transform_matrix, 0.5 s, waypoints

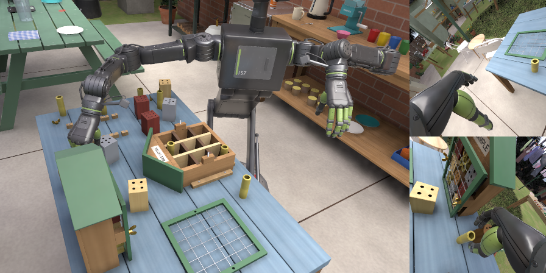R 549 -573 122, 1 1 -100, 96 -29 0, 42, tips 15 18 125, 24 75 125, 7 76 126, -10 40 66, -21 39 60. L 501 161 267, 0 0 -100, -100 0 0, 96, tips 15 12 123, 21 -106 124, 4 -106 125, -13 -107 122, -28 -104 102. Base. Camera 1280 -285 771, -80 7 -60, 3 100 8
right matrix: 0.289 0.957 0.008 0.549 0.957 -0.289 0.010 -0.573 0.012 0.005 -1.000 0.122; gripper: 0.042; thumb: 0.015 0.018 0.125; index: 0.024 0.075 0.125; middle: 0.007 0.076 0.126; ring: -0.010 0.040 0.066; little: -0.021 0.039 0.060
left matrix: 0.000 -1.000 -0.003 0.501 -1.000 0.000 0.000 0.161 0.000 0.003 -1.000 0.267; gripper: 0.096; thumb: 0.015 0.012 0.123; index: 0.021 -0.106 0.124; middle: 0.004 -0.106 0.125; ring: -0.013 -0.107 0.122; little: -0.028 -0.104 0.102
base: 0.000 0.000 0.000

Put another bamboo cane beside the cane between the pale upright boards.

right matrix: 0.289 0.957 0.005 0.550 0.957 -0.289 -0.001 -0.569 0.000 0.005 -1.000 0.087; gripper: 0.026; thumb: 0.016 0.033 0.122; index: 0.023 0.069 0.124; middle: 0.007 0.068 0.124; ring: -0.009 0.040 0.064; little: -0.021 0.040 0.057
left matrix: 0.000 -1.000 -0.002 0.501 -1.000 0.000 -0.001 0.161 0.001 0.002 -1.000 0.267
